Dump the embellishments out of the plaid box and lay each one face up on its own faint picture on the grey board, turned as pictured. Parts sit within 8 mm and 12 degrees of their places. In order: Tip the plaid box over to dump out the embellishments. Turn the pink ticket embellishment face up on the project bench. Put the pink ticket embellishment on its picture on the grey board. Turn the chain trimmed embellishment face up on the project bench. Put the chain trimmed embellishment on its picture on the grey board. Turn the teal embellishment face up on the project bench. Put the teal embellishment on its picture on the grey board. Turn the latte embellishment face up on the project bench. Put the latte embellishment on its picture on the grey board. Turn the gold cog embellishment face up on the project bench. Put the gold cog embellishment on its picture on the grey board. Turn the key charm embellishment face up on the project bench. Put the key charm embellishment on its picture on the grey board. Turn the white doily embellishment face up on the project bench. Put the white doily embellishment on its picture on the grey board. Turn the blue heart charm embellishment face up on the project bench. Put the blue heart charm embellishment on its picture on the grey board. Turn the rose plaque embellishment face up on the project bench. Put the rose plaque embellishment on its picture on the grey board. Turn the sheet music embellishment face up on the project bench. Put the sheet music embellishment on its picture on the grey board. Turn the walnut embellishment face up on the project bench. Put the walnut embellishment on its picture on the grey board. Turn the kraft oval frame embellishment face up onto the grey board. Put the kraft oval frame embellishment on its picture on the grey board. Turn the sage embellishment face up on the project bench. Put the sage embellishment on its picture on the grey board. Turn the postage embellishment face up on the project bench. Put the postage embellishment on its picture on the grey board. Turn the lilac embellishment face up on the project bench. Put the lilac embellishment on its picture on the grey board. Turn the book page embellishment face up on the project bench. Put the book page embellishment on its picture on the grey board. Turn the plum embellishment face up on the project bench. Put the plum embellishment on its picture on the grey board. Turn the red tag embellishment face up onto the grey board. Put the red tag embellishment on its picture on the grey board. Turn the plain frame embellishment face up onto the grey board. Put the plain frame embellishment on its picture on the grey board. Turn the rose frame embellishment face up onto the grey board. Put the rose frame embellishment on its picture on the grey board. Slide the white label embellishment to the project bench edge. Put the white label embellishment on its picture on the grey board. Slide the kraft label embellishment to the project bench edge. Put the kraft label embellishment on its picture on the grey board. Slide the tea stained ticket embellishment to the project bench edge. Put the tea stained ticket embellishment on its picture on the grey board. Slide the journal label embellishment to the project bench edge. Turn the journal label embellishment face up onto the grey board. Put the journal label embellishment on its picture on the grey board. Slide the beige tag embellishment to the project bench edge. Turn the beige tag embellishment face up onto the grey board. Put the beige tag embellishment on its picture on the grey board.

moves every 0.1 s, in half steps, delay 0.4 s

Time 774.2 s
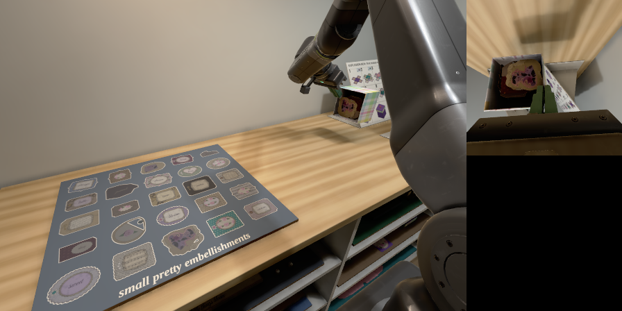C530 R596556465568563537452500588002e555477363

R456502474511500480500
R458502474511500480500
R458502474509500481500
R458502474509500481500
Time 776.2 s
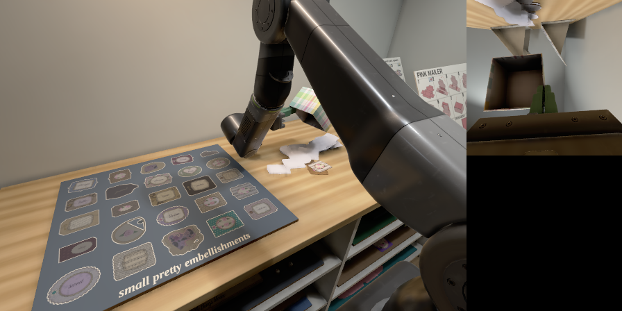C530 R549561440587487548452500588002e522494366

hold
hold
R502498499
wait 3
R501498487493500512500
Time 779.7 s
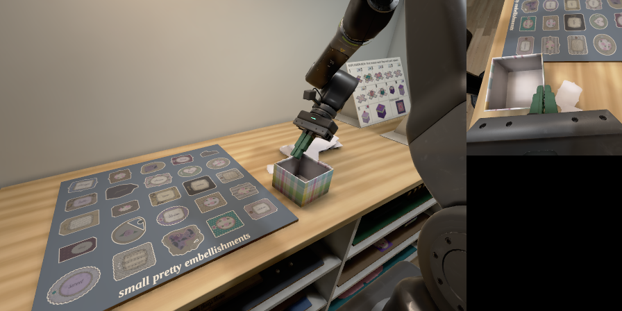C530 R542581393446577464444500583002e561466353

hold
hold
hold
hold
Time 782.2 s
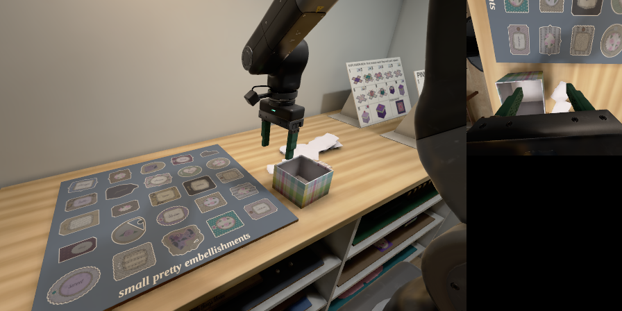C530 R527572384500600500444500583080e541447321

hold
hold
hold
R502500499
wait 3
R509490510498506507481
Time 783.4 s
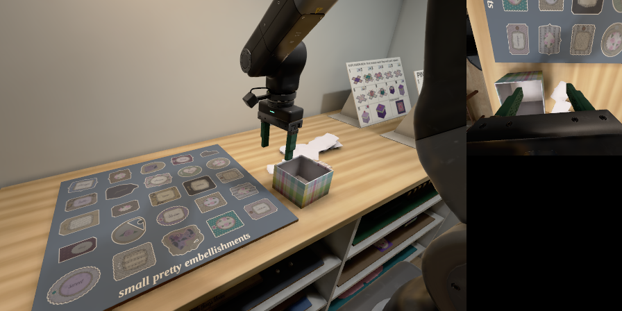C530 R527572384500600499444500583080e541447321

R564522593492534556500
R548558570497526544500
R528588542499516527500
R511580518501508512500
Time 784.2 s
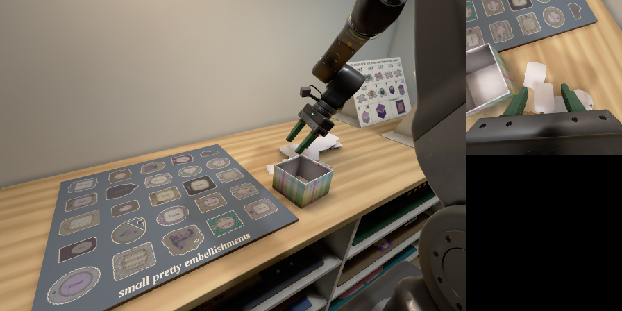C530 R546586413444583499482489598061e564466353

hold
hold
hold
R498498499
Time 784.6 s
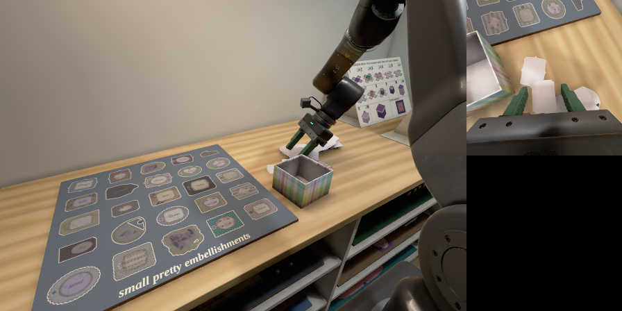C530 R546590412444583500482488598061e564468355

hold
R498498499
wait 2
R499510496
R499524496
R499530498
R499528498
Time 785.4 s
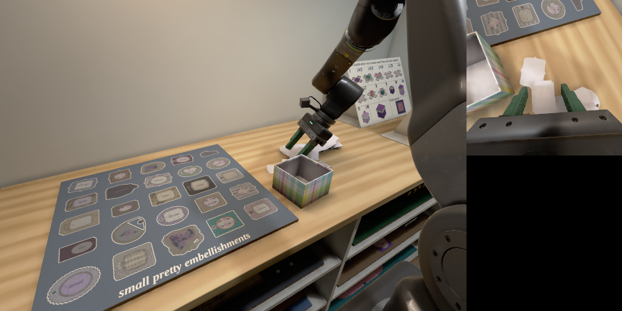C530 R545590413445583500482488598061e564468355

R499520496
R499510498
R499502498
hold
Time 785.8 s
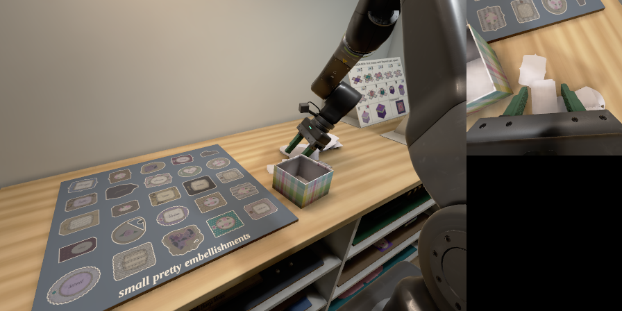C530 R545595413444583500482488598061e564471359

hold
R499498498500500500497
hold
hold
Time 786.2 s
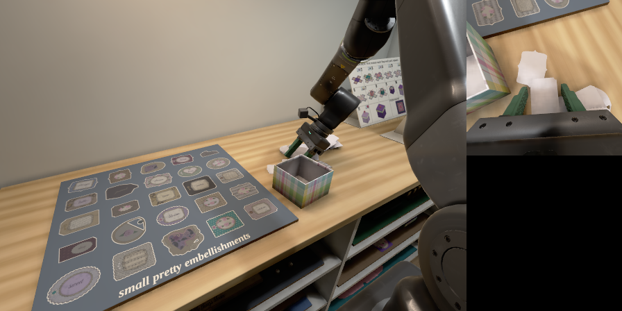C530 R545598413445583500482488598061e564472359

hold
R499498498500500500497
hold
R499498498500500500497
hold
R499500496500500500497
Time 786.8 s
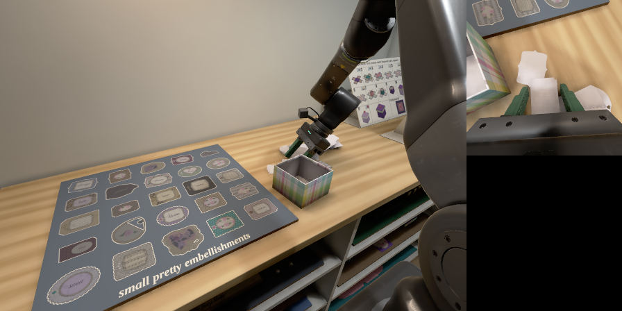C530 R545597413444583500482488598055e564472359

hold
R499498498500500500497
hold
R504496501
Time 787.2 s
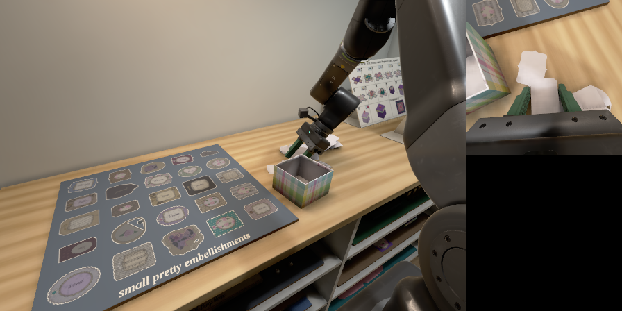C530 R545598413444583499482489598049e564472360

R514492505
R519482507
R516470506
R509470504
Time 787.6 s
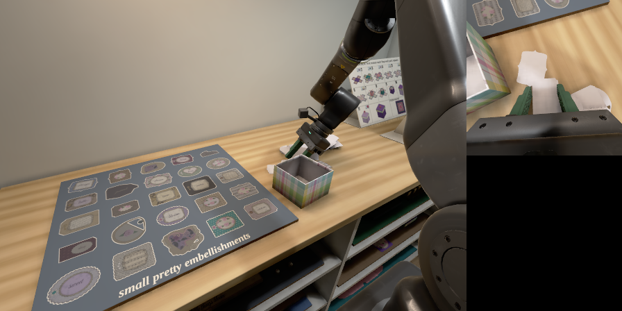C530 R546597413444583499482489598046e565472360

R502484501
hold
R499498498
hold
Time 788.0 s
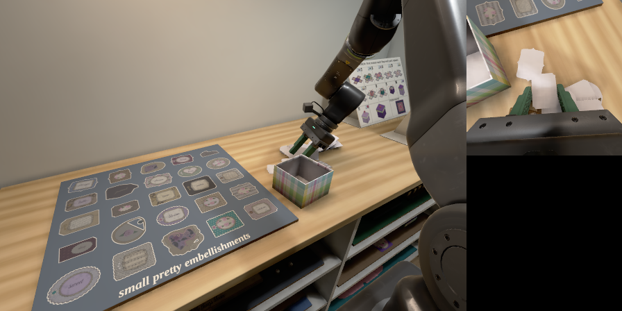C530 R549592415444583499482489598046e566470358

hold
R499500498502500499515
hold
R499498496
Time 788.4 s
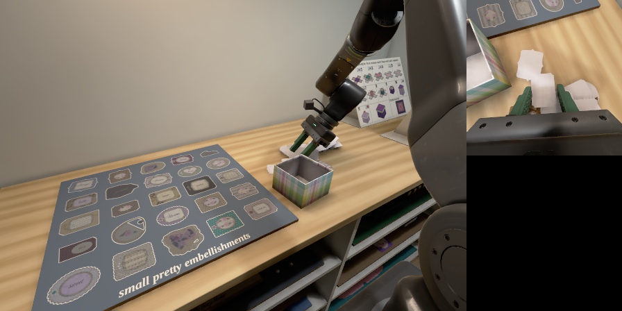C530 R549592415444583499482489598046e566470358

hold
hold
hold
hold
hold
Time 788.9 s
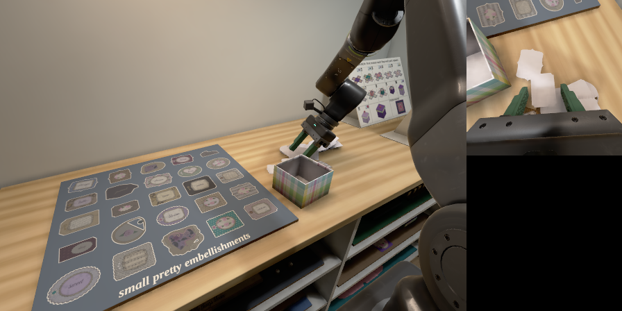C530 R549592415445583500482488598061e566470357

R489506497495500497500
R480514495492500492500
R478522494491500490500
R480524495494500491500
R489520497
R497512497
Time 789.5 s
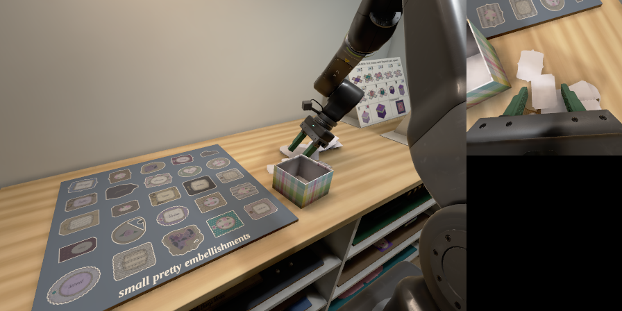C530 R547594414447585497482492598061e564471358

hold
hold
R499498498500500500497
hold
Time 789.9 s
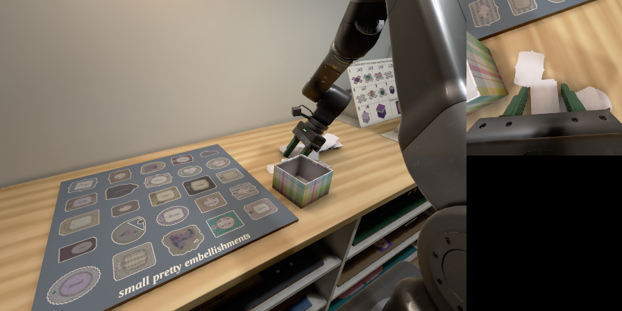C530 R545598414450587494481496598061e561473361

hold
R499498498500500500497
hold
R499498498500500500497
hold
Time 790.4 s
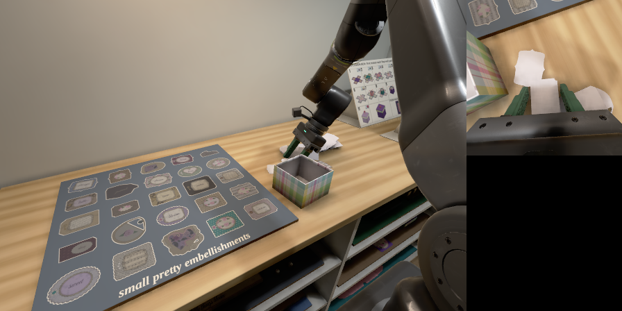C530 R545598414450586494481496598058e561474361

R499498498500500500497
hold
hold
hold
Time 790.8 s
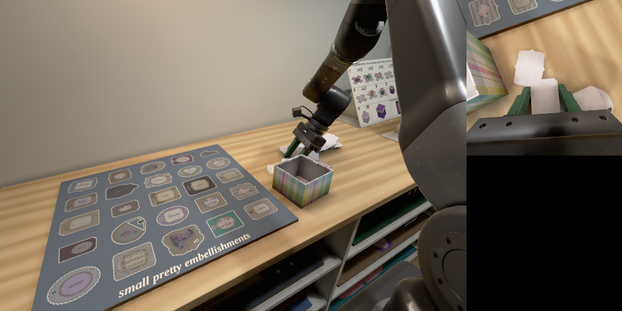C530 R545598414450586494481496598052e561474361

R499488498
R499478498
R499472496
R499476496
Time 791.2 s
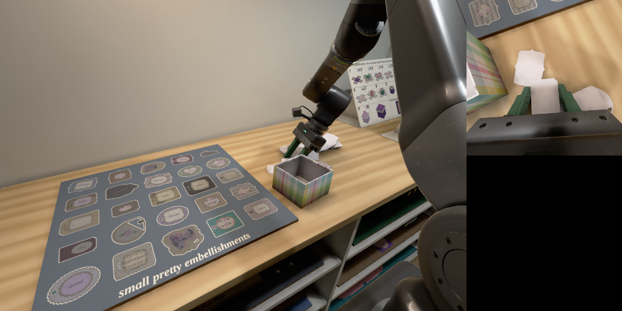C530 R545598414450586494481496598052e561474361

R499484498
hold
hold
hold
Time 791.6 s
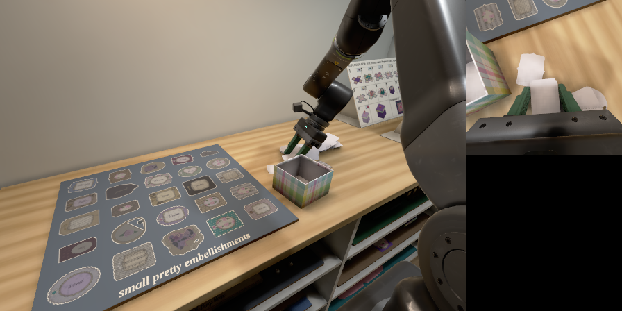C530 R545594414450586494481496598052e561471359

R498482499501498496500
R494466502503498489500
R489460507506494469500
R485462514509490450500
R480470520514490443500
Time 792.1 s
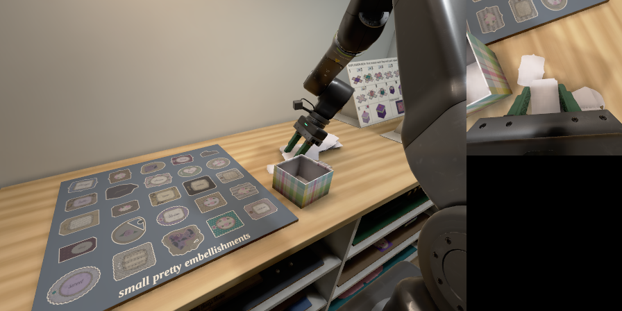C530 R545593414450587494481496598052e561470357

R481480522516490442500
R483486521518488442500
R482492519518488442500
R482496519519488441500
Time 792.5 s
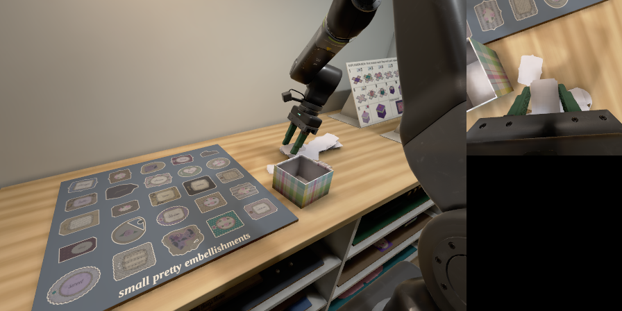C530 R543585416471595496476497597052e553464351

R483498521522488442500
R483500521524488442500
R483502521524486444500
R483504521525486446500
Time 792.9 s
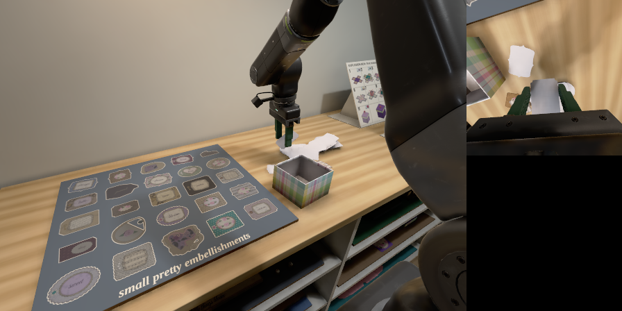C530 R539582421514599507467498594052e538464347

R483506521527486445500
R483514521529486447500
R485522521530486449500
R488538516525490460500
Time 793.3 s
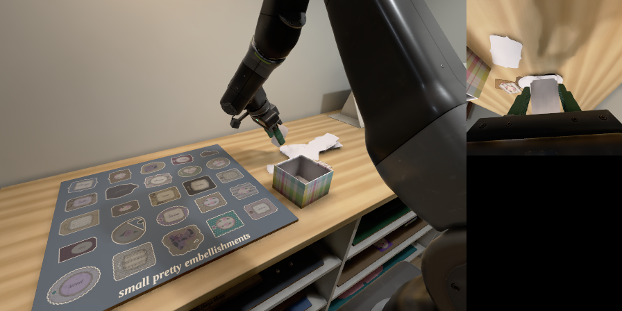C530 R535582426553581526457499590052e524471349

R492552510518492473500
R494542502509496485500
R495524495503500497516
R497510495500500500500
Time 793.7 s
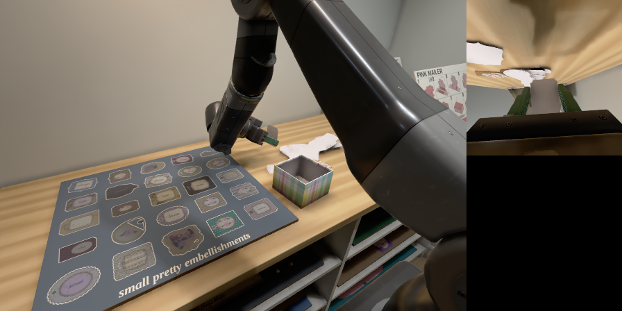C530 R530587431577542548447500585052e510491357

hold
hold
hold
hold
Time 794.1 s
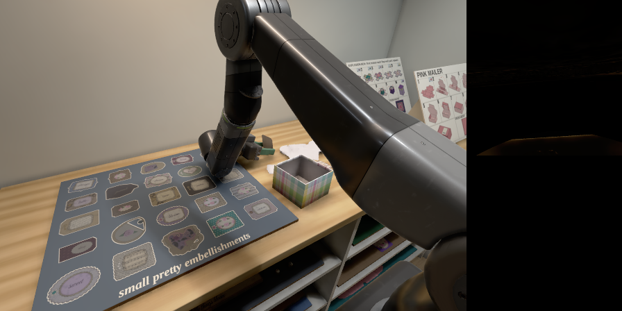C530 R529595432579532552445500583052e507499360

R501496498499500502500
R499490498493500512500
R499484498484500525497
R497484495475500540500
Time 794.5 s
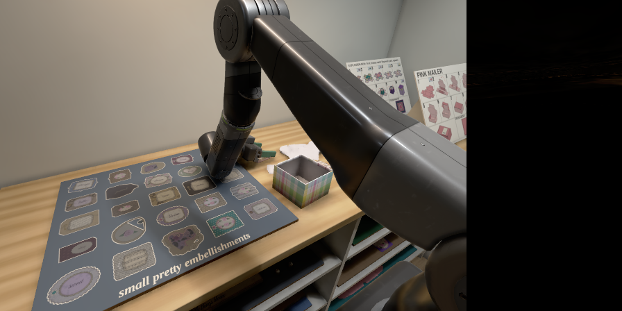C530 R529595432579532552445500583068e507499360

R492490492467500548500
R489496490464500551500
R489500490466498552497
R487502491466498552500
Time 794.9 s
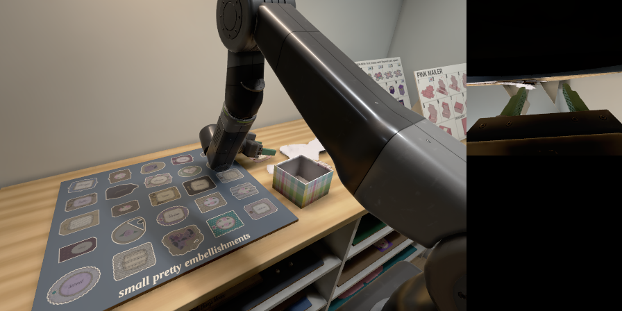C530 R528593432575543550445500583068e509493358

R489504489464498551497
R487506489464496551500
R487506491466496551497
R489504490470496543500
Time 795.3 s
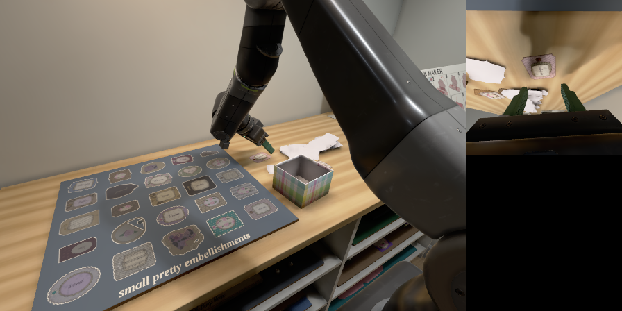C530 R526593430547582532444500583061e521477352

R492502492476498533497
R495500495486498518500
R497500497496498507497
R499500496499500502500
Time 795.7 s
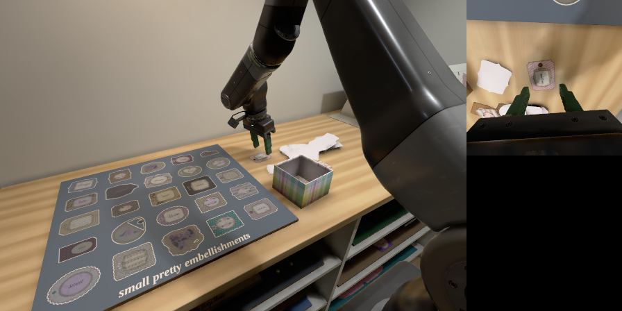C530 R524594428516598512442500581055e528475354

R501498498500502500497
hold
R499498498
hold
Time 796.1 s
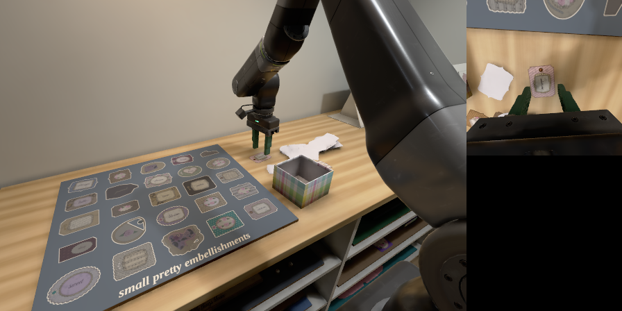C530 R522594428500600500440499580049e532476357

hold
R501500498
hold
R501500498
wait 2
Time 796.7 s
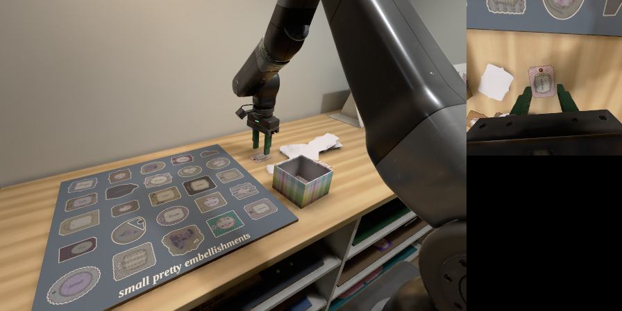C530 R522594428500600500441500581046e532476357

hold
R501508496500498500500
R500516494
R498518494
R498518494
R499514496500498500500
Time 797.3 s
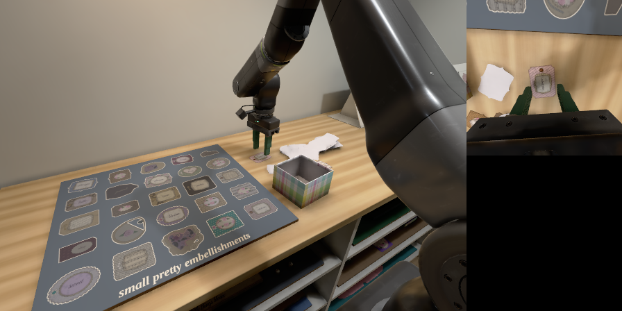C530 R522595427500600500441500581046e532476357

R499508498
R499502498500500500500
hold
R501500498500500500497
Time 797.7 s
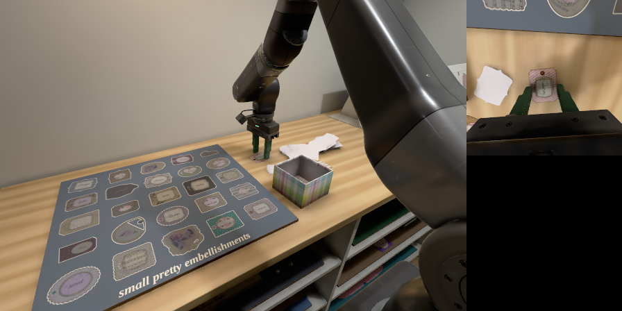C530 R522599427500600500440500580046e531478359

hold
hold
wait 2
R500500500500500500497
hold
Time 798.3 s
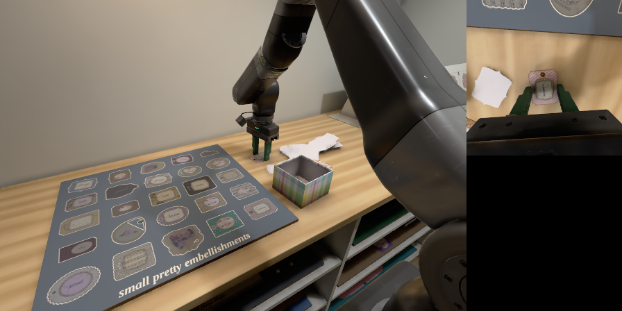C530 R522600427500600500440500580047e531478359

R499500498500500500497
hold
R501500498500500500497
hold
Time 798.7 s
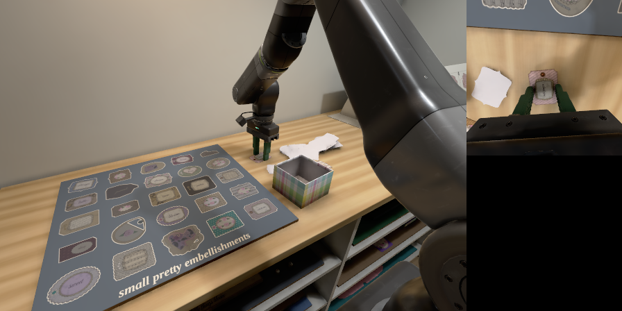C530 R522600427500600500440500580040e531478359

R499500498500500500497
hold
R499500498500500500497
hold
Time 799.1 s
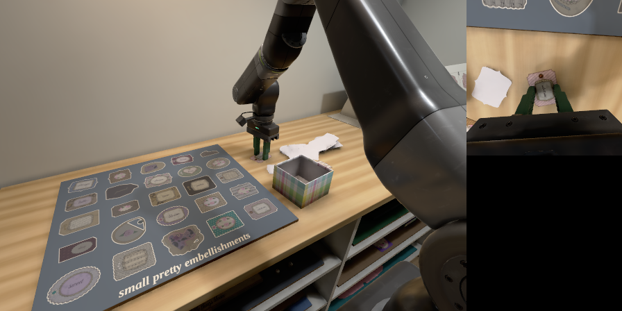C530 R522600427500600500440500580034e531478359

hold
R499494498
R499484498
R499474498
R499472498
R500478500
hold
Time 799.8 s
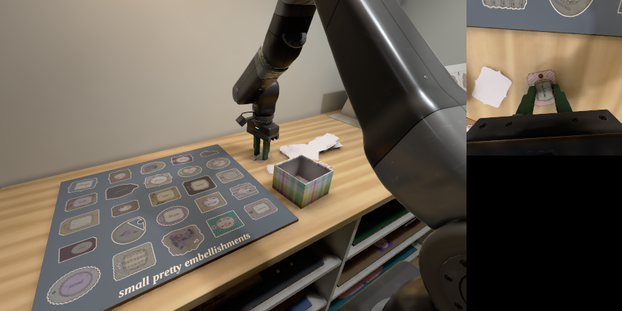C530 R522599427500600500440500580033e531478358

hold
hold
R501480498
R500456494
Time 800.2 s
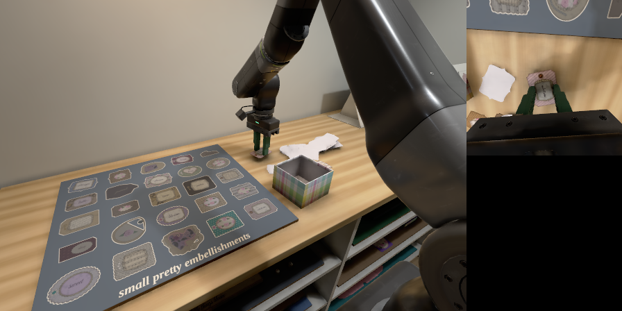C530 R522595427500600500440500580033e532476357

R499424480500502500500
R495406458500506500500
R491426420500510500500
R488460385500512500500
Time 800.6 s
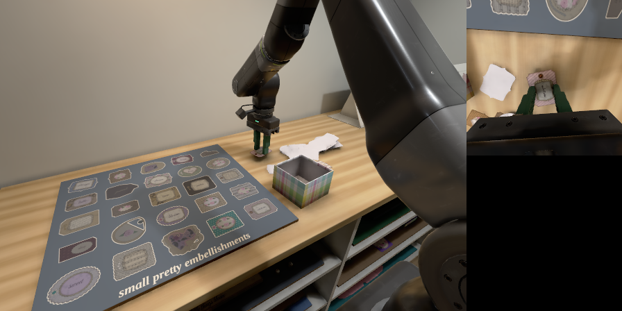C530 R522593427500600500440500580033e532475356

R486484371500514500500
R487494367500516500500
R487500367500516500500
R487502367498514501500
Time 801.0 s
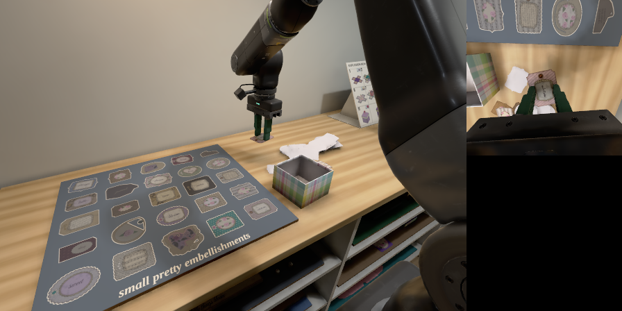C530 R521576414500600500444500583033e535459339

R488508369498514499500
R487520375498514499500
R489556404500510500500
R494590438501508502500
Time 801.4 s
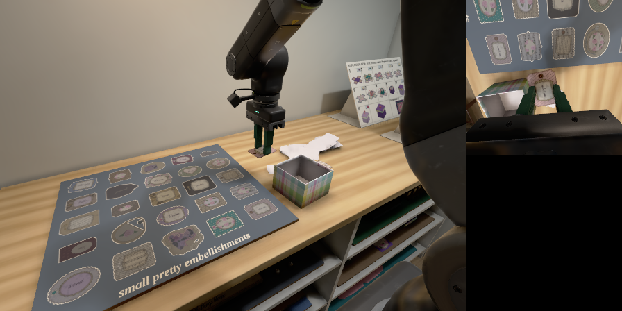C530 R518575384500600501454499589033e536448320

R498590469498504501500
R500568492
R501540498
R502518499500500500508
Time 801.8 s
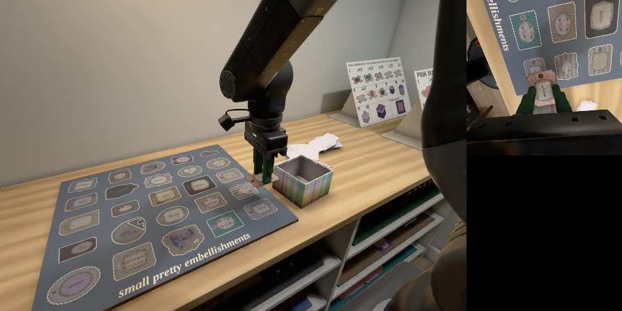C530 R515584360500600501463499593033e531448316

hold
R500500500
hold
hold
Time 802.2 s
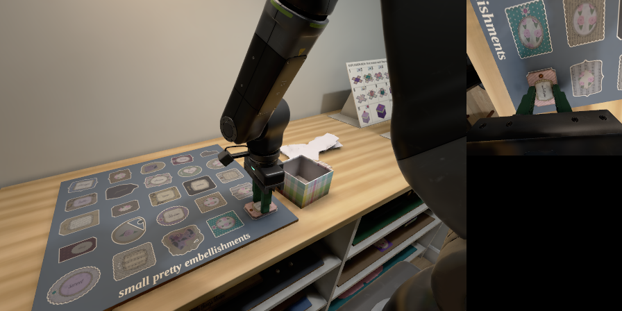C530 R515597358501600500464500593032e524453323

hold
hold
hold
R502480499501500502500
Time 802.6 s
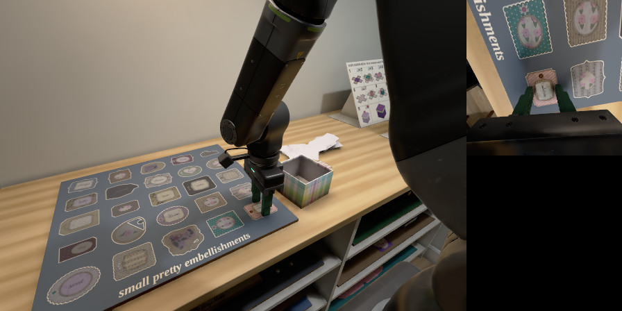C530 R515597358501600500464500593040e524454323

R505456503501502502500
R515424519500508506500
R527404540499514511532
R543410569498522517500
R556432593499528521500
R564458607500532525500
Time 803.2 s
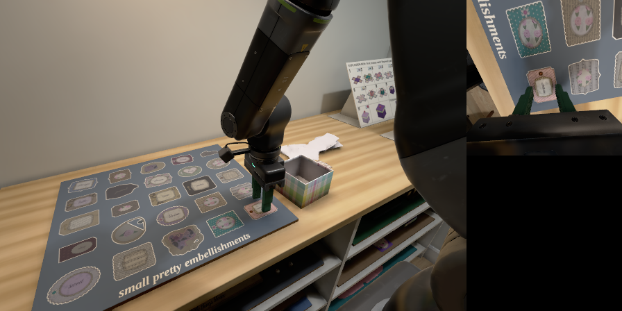C530 R515593359500600500464500593041e527451320

R567478612503536526500
R570492616505536528500
R570502616507536527500
R569512612509536527500
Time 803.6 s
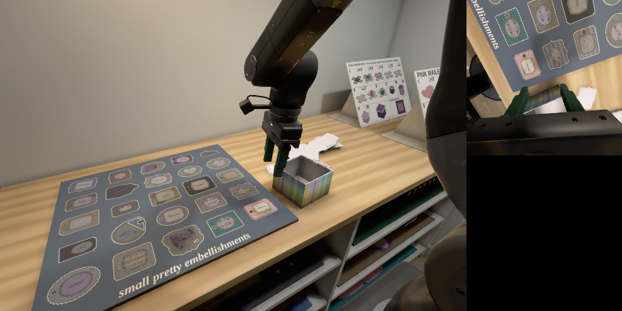C530 R524574373487599500480497598069e544444315

R566524609513534524500
R559544598511530520500
R548562578510524516500
R529560546509516510500
